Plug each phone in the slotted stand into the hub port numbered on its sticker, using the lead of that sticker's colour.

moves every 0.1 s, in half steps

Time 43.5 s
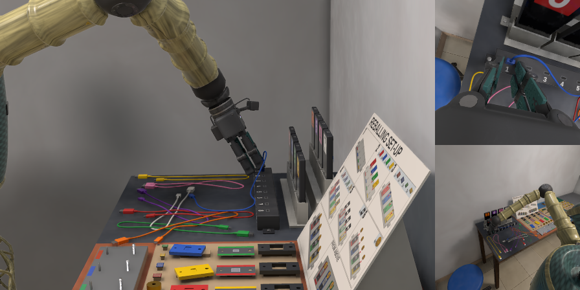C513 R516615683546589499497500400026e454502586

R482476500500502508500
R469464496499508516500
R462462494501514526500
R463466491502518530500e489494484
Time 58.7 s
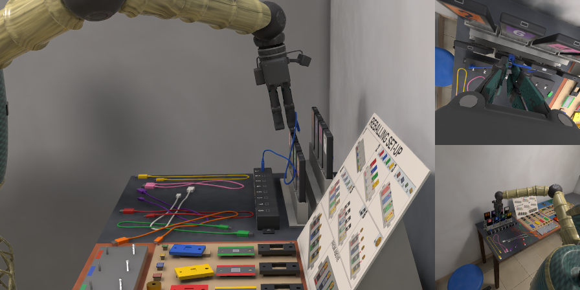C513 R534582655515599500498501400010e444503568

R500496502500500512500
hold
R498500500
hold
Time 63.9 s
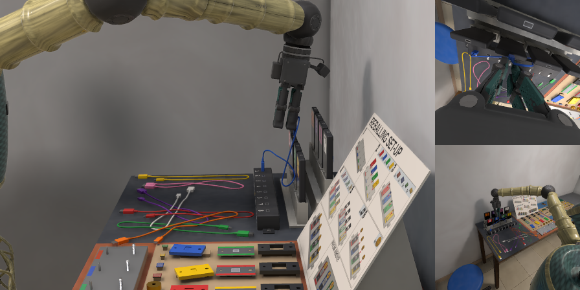C513 R535583655484599501498500400010e452505579

R500502502
R500506502
R500510502
R498514502500500502500
R498518500
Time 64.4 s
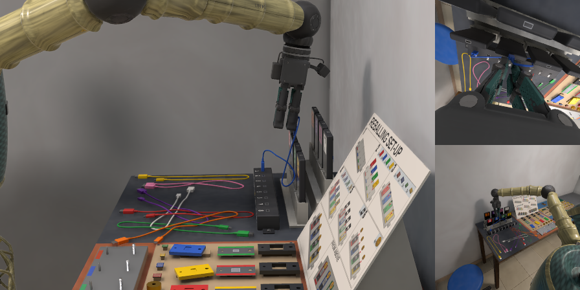C513 R535583655484599501498500400010e452505579

R500520500
hold
R498514502
hold
hold
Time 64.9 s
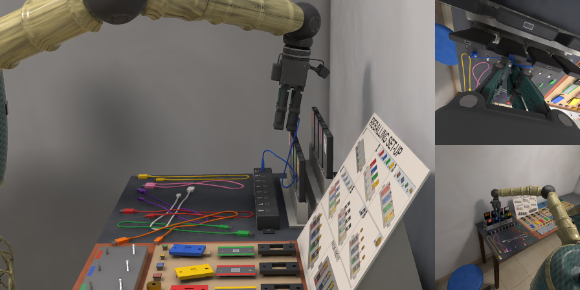C513 R535584655484599501498500400010e452505579

R498508500
R498504500
R498502500
hold
hold
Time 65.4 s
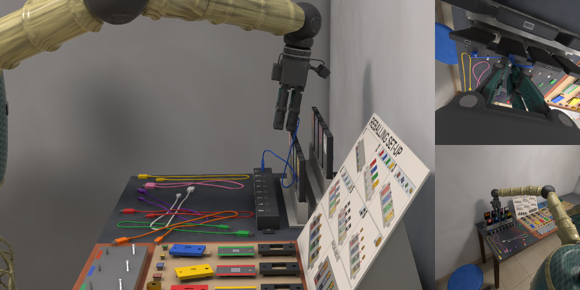C513 R535584655483599501498501400010e452505579

R500500500500500500500
hold
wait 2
R498500502500500500512
hold
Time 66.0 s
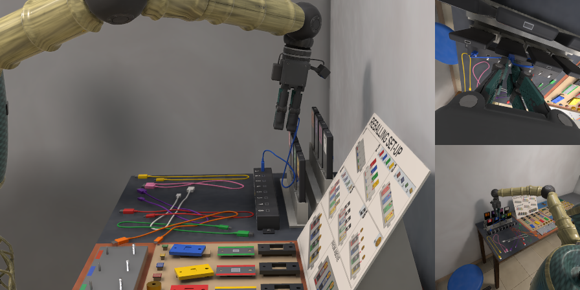C513 R535584655484599501498501400013e452505579

hold
hold
hold
hold
hold
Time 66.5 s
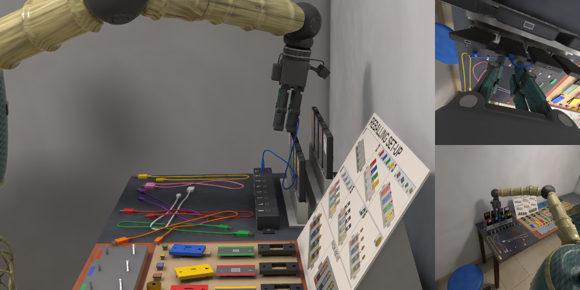C513 R535584655484599501498501400022e452505579

R492488500
R481478496498500502500
R457470480499498506500
R435472462500496510500e467492450
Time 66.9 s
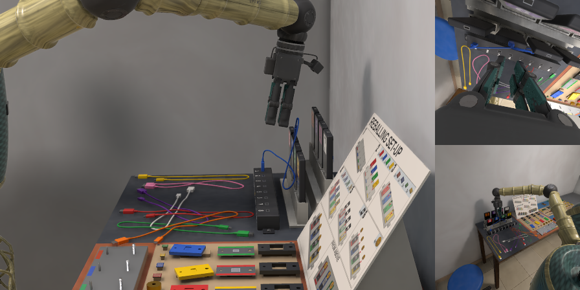C513 R528579652481598501499500400022e449503576

R425484442499494515500e462504436
R426498427498492519500e462514434
R431512422498490521500e465518438
R432518420499490523500e466522442
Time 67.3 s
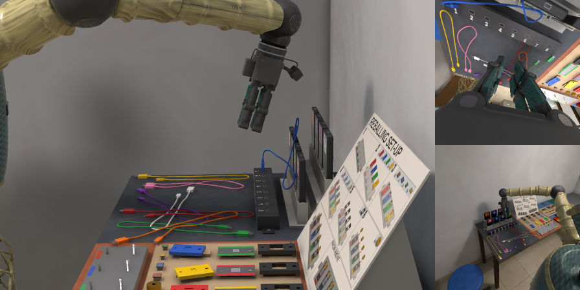C513 R512579637469595498505500400022e441505561

R432522420499490523500e466526444
R434526420497490523500e467528448
R438530419496490521500e467528450
R438534419496490521500e468530452
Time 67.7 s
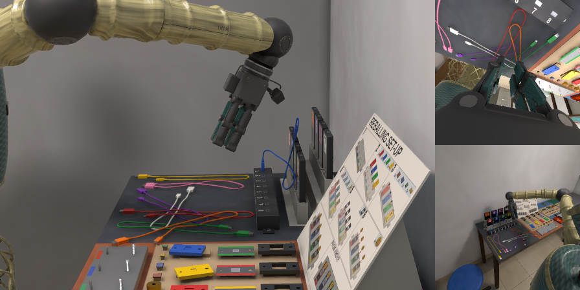C513 R499585619455589494512500401022e433511549

R438536419496490521500e468532455
R441540420497490523520e468518464
R441542422496490521500e471492477
R442542424494490522500e473470487
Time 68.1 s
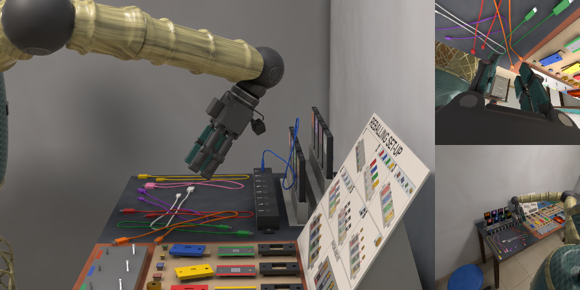C513 R485594602442581489520501402042e425514541

R442544424494490520500e482460500
R442546424494490520500e485454507
R442548424494490520500e493452516
R444548428494490520500e501448526
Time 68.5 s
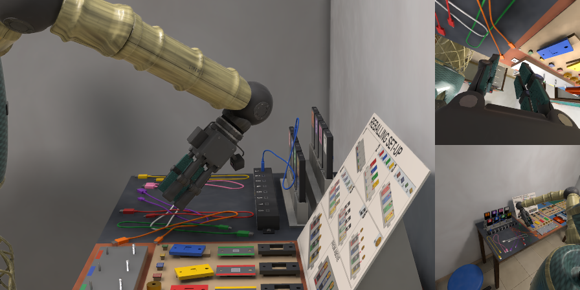C513 R473605585432571482526501404042e422505542

R449542433493492518500e509450535
R458534443495492513500e507470523
R469522457496494509500
R480516471495496507500
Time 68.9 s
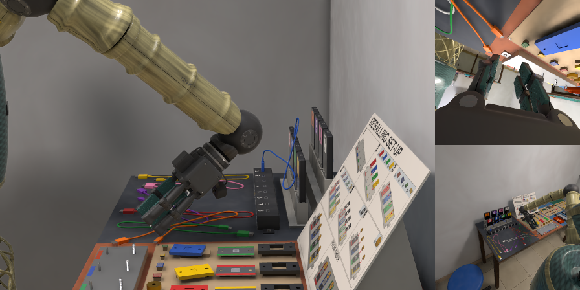C513 R464611574427564477530500405042e422499545

R489508486
R495502495
hold
R498500500
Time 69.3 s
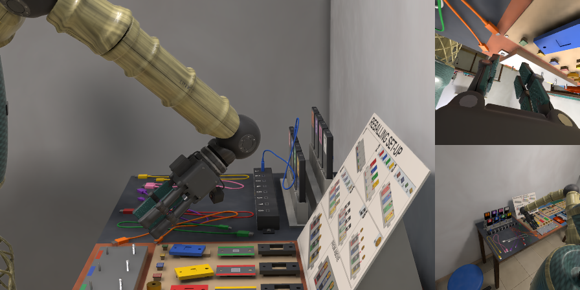C513 R463612573426563476531500405042e422499545

hold
hold
hold
hold
hold
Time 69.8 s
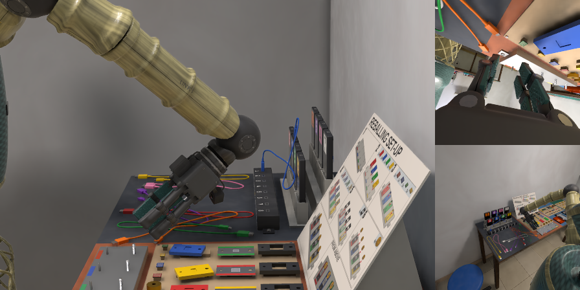C513 R463612573426563476531500405042e422499545

R500498502
hold
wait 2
R493496506500496500500
R486494513500490500500
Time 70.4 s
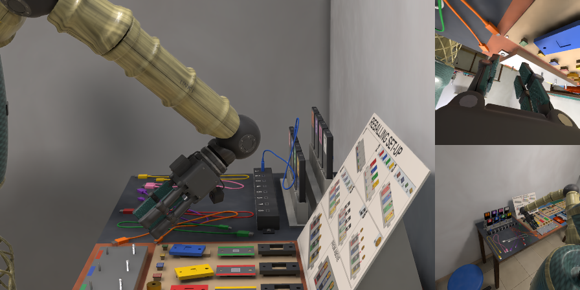C513 R463612573426563475532500405042e422499545

R474492524500482500500
R464490532500474500500e497482507
R456490536500470500500e498482509
R455494538500470500500e500480512
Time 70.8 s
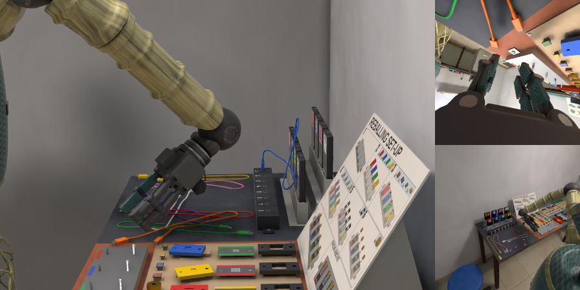C513 R456610579432563462549500413042e422495547

R462500534500472500500e505486513
R471504526500478500500
R477508519500486502500
R486510511500492502500
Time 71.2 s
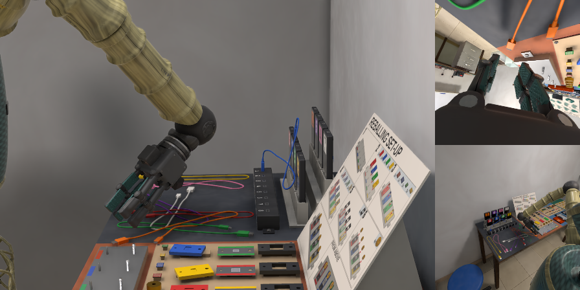C513 R449611585439562450563500422042e423492550

R493508507502496500500
hold
R498500500500500500500
hold
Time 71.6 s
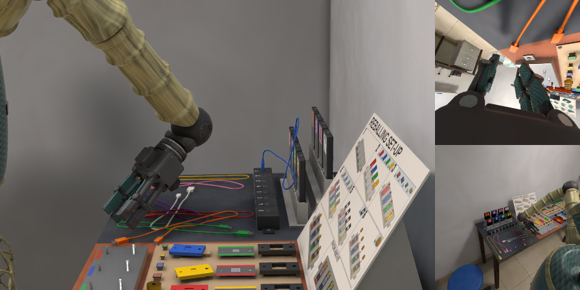C513 R448612586440563450565500424042e424492551

hold
hold
R500500502498500502483
R501504504495500505500
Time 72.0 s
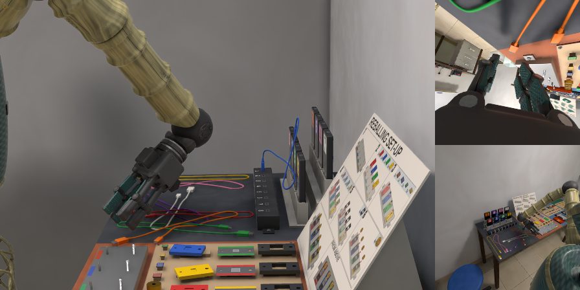C513 R448612586440562449565500424040e425493551

R503510504490502512500
R503516504487502517500
R504522501487502515500e550522543
R502524502488502513500e542524534
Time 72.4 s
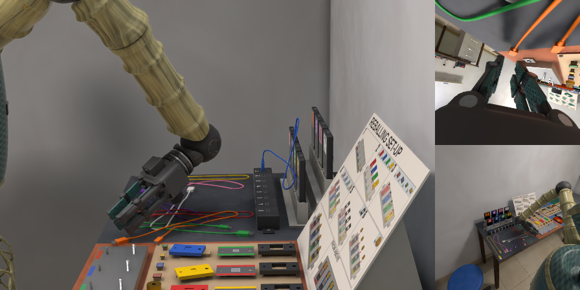C513 R449616586433551445564501423025e434495560

R500522502493500507500e529520523
R500518502496500503500e517514511
R500510500
R498504500
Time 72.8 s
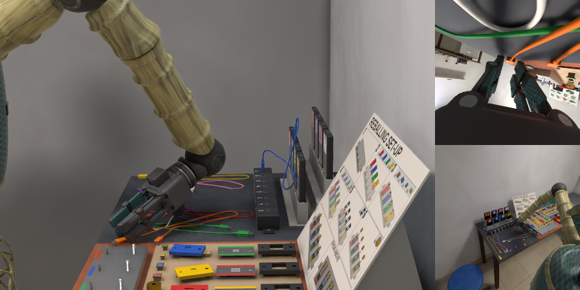C513 R449620586431546444563500423025e439499563

hold
hold
hold
R500498500500500500475
hold
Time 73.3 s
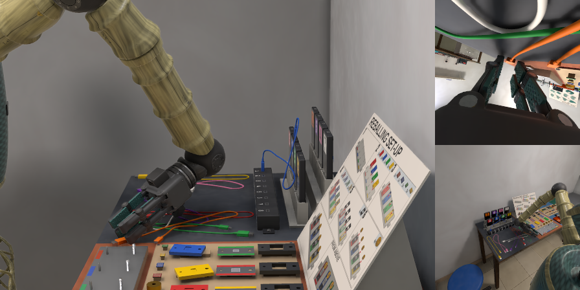C513 R449620586431546444563500423023e439499563

hold
hold
hold
hold
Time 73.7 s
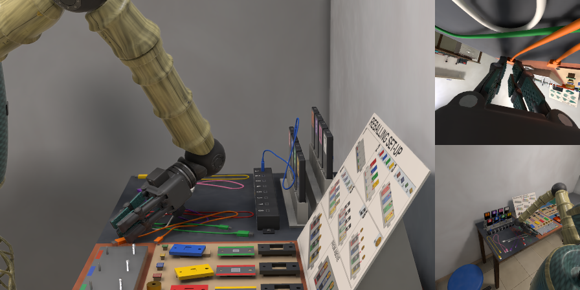C513 R449620586431546444563500423015e439499563

R501486504504500497500
R506472509507502493500
R519456525511506485500
R535446540516510478500e457472468
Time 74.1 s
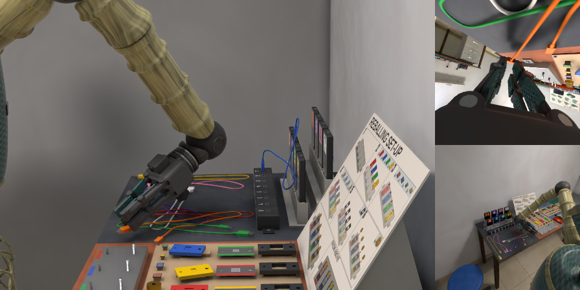C513 R452613590434555449561500421015e434494560

R547448552518514476500e461478471
R551456559519516474500e472482481
R556464564517516474500e482486490
R556468566517518472500
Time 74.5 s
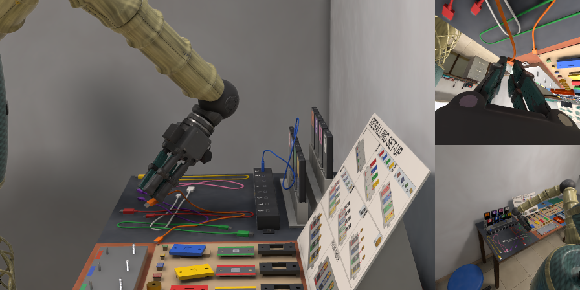C513 R464604603442574465552500414015e428490556

R554472564517518472500
R554476566516516470500e489490496
R553480567516516470500e493496495
R553484567514518469500e493494497
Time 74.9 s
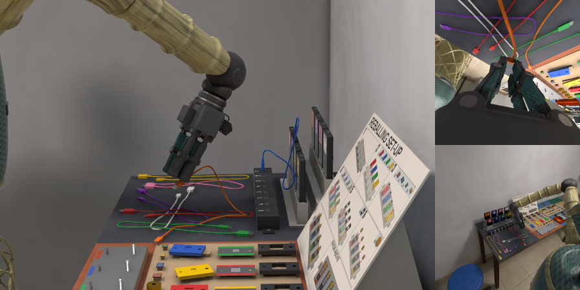C513 R476599617457588481540500408015e426488556

R551488567514518469500
R551490567514516469500
R549494570512516467500
R547498570511518465500e505490513
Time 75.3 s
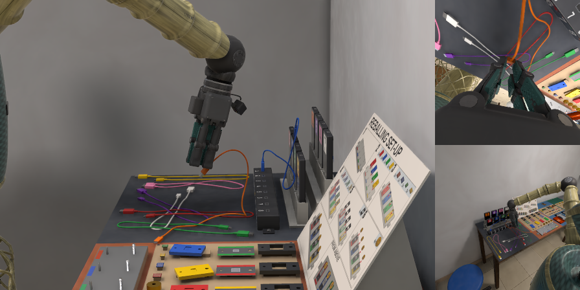C513 R487597632477597493529499404015e426485559

R547500570511518465500e508490517
R547504570510516467500e512484528
R546508574507516466500e517478541
R544512577505518466500e521472553
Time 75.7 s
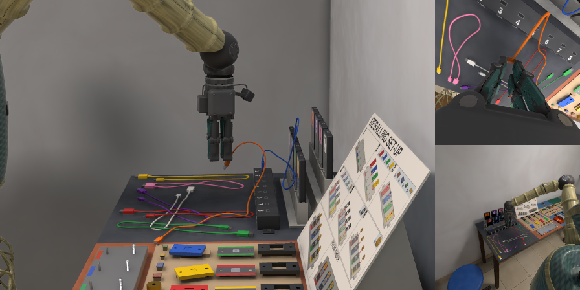C513 R498598647501600500516499401015e429481565

R542514577505518466500e524466567
R542518577505516464500e527464580
R544526575503516465500e530464596
R545530572503516467500e533464612
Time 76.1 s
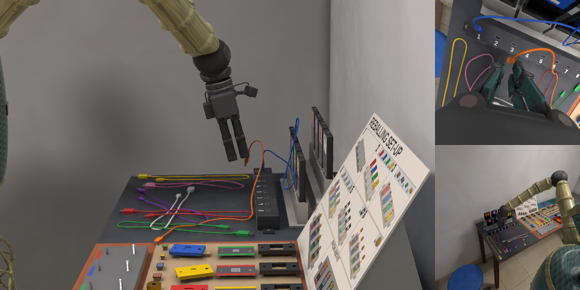C513 R508602663526597500503499400015e435474583

R545532562502514469500e533474610
R542534544500510471500e530488594
R530534527500504480500
R519528512502502487500
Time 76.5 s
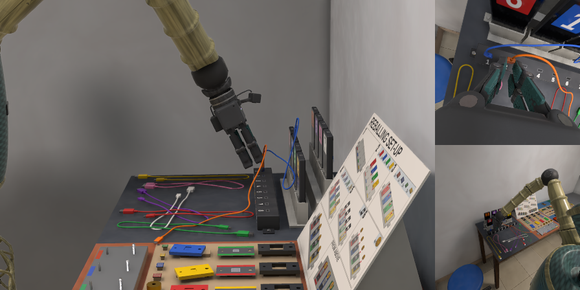C513 R516609672542591498497500400015e442471602

R509520502501500494500
R502510500
hold
hold
hold
